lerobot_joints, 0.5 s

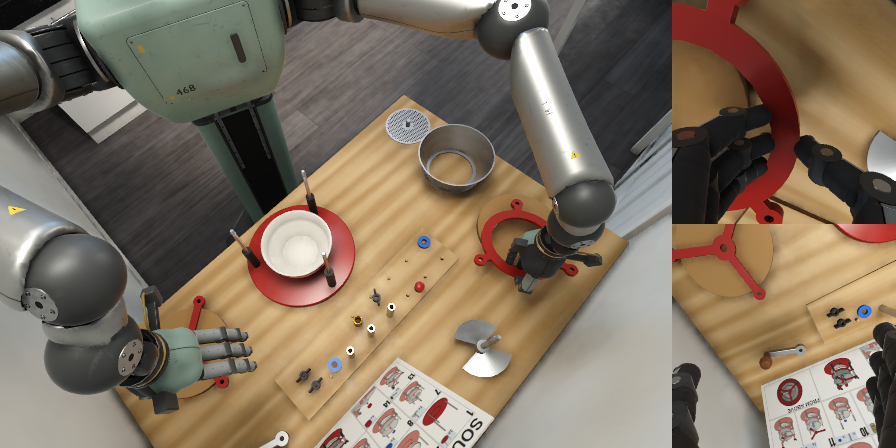R joints 128 19 -127 81 -73 38 56, 606 -170 284, 0 0 -100, 0 100 0, 126, tips 0 -75 145, 23 74 147, 0 74 147, -23 74 147. L joints 99 42 -122 60 -70 19 -110, 628 441 71, 0 -1 -100, 77 -64 1, 13, tips 0 17 143, 23 -18 147, 0 -14 146, -23 -19 147. Torso joints 778. Base. Camera 745 38 873, -42 10 -90, 37 92 -7
{"right_j1.pos": 127.8, "right_j2.pos": 19.2, "right_j3.pos": -127.2, "right_j4.pos": 81.2, "right_j5.pos": -72.8, "right_j6.pos": 38.4, "right_j7.pos": 56.1, "right_grip.pos": 100, "right_thumb_x.pos": 0.0, "right_thumb_y.pos": -75.3, "right_thumb_z.pos": 145.1, "right_index_x.pos": 23.0, "right_index_y.pos": 73.6, "right_index_z.pos": 146.7, "right_middle_x.pos": 0.0, "right_middle_y.pos": 73.6, "right_middle_z.pos": 146.7, "right_ring_x.pos": -23.0, "right_ring_y.pos": 73.6, "right_ring_z.pos": 146.7, "left_j1.pos": 99.0, "left_j2.pos": 42.1, "left_j3.pos": -121.9, "left_j4.pos": 60.0, "left_j5.pos": -70.0, "left_j6.pos": 18.7, "left_j7.pos": -110.1, "left_grip.pos": 10, "left_thumb_x.pos": 0.0, "left_thumb_y.pos": 16.7, "left_thumb_z.pos": 143.2, "left_index_x.pos": 23.0, "left_index_y.pos": -17.9, "left_index_z.pos": 146.7, "left_middle_x.pos": 0.0, "left_middle_y.pos": -14.0, "left_middle_z.pos": 146.4, "left_ring_x.pos": -23.0, "left_ring_y.pos": -18.7, "left_ring_z.pos": 147.2, "t1.pos": 777.9, "forward.pos": 0.0, "left.pos": 0.0, "turn_left.pos": 0.0}

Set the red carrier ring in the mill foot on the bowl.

{"right_j1.pos": 127.9, "right_j2.pos": 19.4, "right_j3.pos": -127.2, "right_j4.pos": 81.4, "right_j5.pos": -72.8, "right_j6.pos": 38.3, "right_j7.pos": 56.2, "right_grip.pos": 100, "right_thumb_x.pos": 0.0, "right_thumb_y.pos": -75.3, "right_thumb_z.pos": 145.1, "right_index_x.pos": 23.0, "right_index_y.pos": 73.6, "right_index_z.pos": 146.8, "right_middle_x.pos": 0.0, "right_middle_y.pos": 73.6, "right_middle_z.pos": 146.8, "right_ring_x.pos": -23.0, "right_ring_y.pos": 73.6, "right_ring_z.pos": 146.8, "left_j1.pos": 100.8, "left_j2.pos": 42.9, "left_j3.pos": -120.5, "left_j4.pos": 66.4, "left_j5.pos": -72.2, "left_j6.pos": 16.0, "left_j7.pos": -106.3, "left_grip.pos": 0, "left_thumb_x.pos": 0.0, "left_thumb_y.pos": -16.2, "left_thumb_z.pos": 124.2, "left_index_x.pos": 23.0, "left_index_y.pos": 3.3, "left_index_z.pos": 137.3, "left_middle_x.pos": 0.0, "left_middle_y.pos": 6.1, "left_middle_z.pos": 137.1, "left_ring_x.pos": -23.0, "left_ring_y.pos": 5.4, "left_ring_z.pos": 137.1, "t1.pos": 778.0, "forward.pos": 0.0, "left.pos": 0.0, "turn_left.pos": 0.0}
